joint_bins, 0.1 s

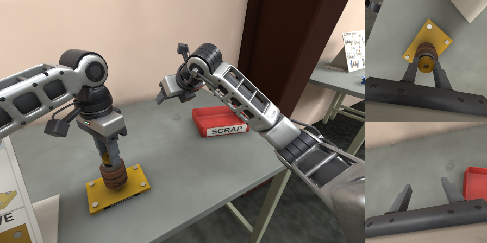R joints 51 45 -26 105 -138 86 28, 581 -291 178, 74 3 -67, 4 -100 0, 66. L joints 90 -5 -78 61 84 -101 -2, 482 -71 116, 0 0 -100, 93 38 0, 33. Torso joints 369. Base. Camera 116 -48 414, 72 -45 -53, -53 -85 0

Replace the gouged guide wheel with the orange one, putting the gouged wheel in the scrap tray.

128 128 128 128 128 128 128 153 128 128 129 128 127 128 171 0 128 128 128 128
